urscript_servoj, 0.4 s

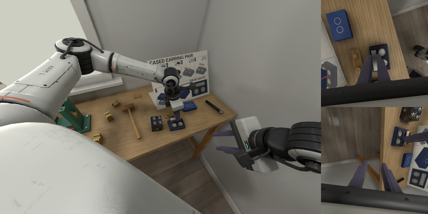R joints 74 43 -78 130 -117 78 -47, 414 -64 130, 34 31 -89, 66 60 46, 40. L joints 94 39 -108 100 -93 62 14, 500 140 57, 14 -16 -98, -74 -67 0, 13. Torso joints 409. Base. Head 30 47. Camera 139 40 527, 59 34 -73, 50 -87 0
servoj([1.2892, 0.7499, -1.3578, 2.2687, -2.0388, 1.3664, -0.8153]) # right
rq_move(175) # right
servoj([1.6345, 0.6820, -1.8873, 1.7449, -1.6232, 1.0793, 0.2423]) # left
rq_move(229) # left
set_torso([0.409])
set_base([0.000, 0.000, 0.0000])
set_head([0.5187, 0.8205])

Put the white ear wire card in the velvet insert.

servoj([1.2943, 0.7499, -1.3537, 2.2692, -2.0308, 1.3695, -0.8158]) # right
servoj([1.6292, 0.6699, -1.9227, 1.7336, -1.6360, 1.0374, 0.2492]) # left
rq_move(235) # left
set_torso([0.406])
set_base([0.000, 0.000, 0.0004])
set_head([0.5170, 0.8206])
